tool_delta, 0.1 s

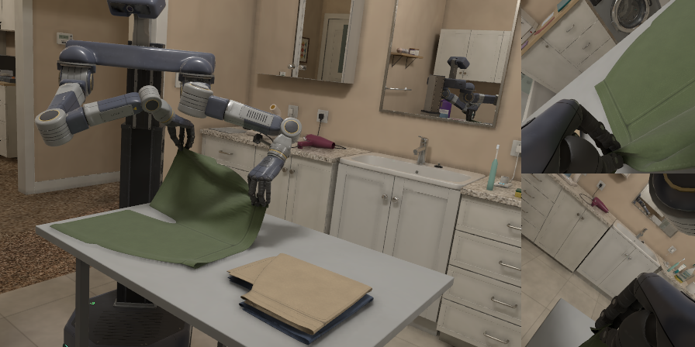R -254 316 1697, 16 97 20, 59 -26 76, 0, tips 10 40 123, 21 47 124, 2 52 127, -13 47 121, -28 49 109. L 26 400 1377, 0 100 0, 62 0 78, 1, tips 17 -36 125, 22 -52 126, 8 -51 125, -13 -47 121, -28 -49 109. Base. Camera 1326, 2 22 97, 100 -9 0

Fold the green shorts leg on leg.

R500489487498500500500t510537478i497479488m504484492r500500500l500501500 L499493495500500500499t504455474i496527486m497511494r500499500l500499501 B500500500
